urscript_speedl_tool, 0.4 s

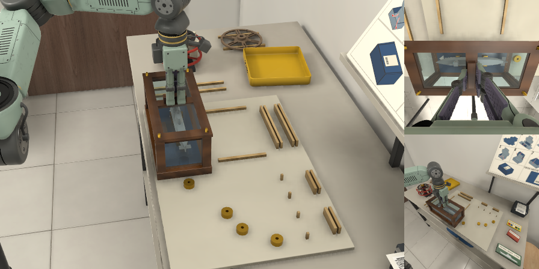R -65 741 1078, 0 100 0, 18 0 -98, 15. Base. Camera 891, 0 62 78, 100 0 0

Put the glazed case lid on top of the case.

speedl(in_tool([0.000, 0.000, 0.004, 0.00, 0.00, 0.00]), a=5)
rq_move(190)
set_base([0.000, 0.000, 0.000])
